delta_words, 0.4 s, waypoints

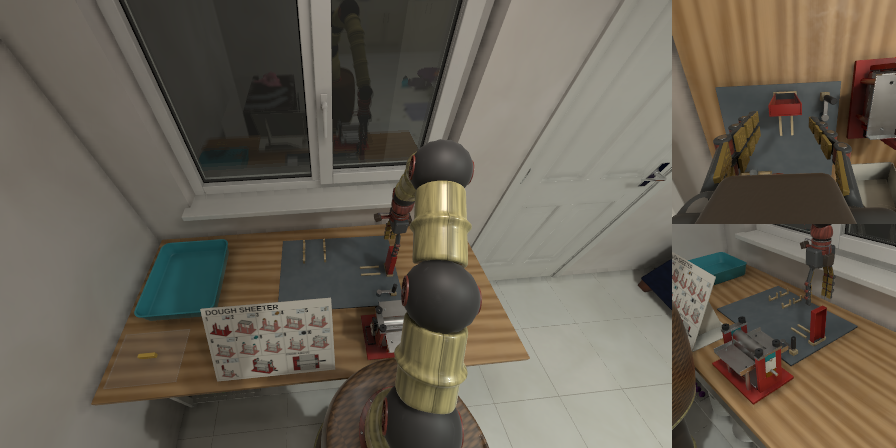R 232 889 689, -1 100 0, 7 0 -100, 80. Base. Camera 1090, 0 74 67, 100 0 0

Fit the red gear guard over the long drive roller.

R right 1 down 60 near 4 tipaway 0 B500500500
